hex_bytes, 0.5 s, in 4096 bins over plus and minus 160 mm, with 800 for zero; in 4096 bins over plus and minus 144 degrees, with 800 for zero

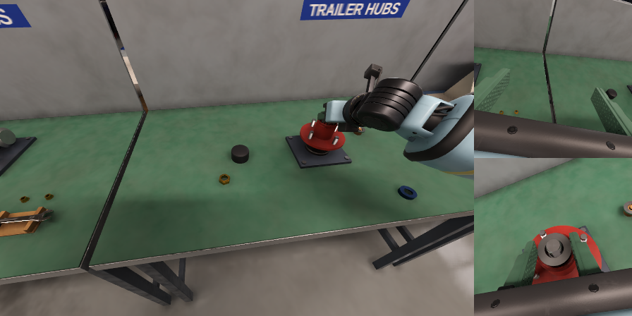R 271 291 458, 2 61 79, 100 1 -4, 44. L -441 39 132, 11 38 92, 99 -2 -11, 110. Base. Camera 429, 0 71 70, 100 0 0

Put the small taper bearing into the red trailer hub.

7EC80A80F8008008007E4800800800800800800000800800800
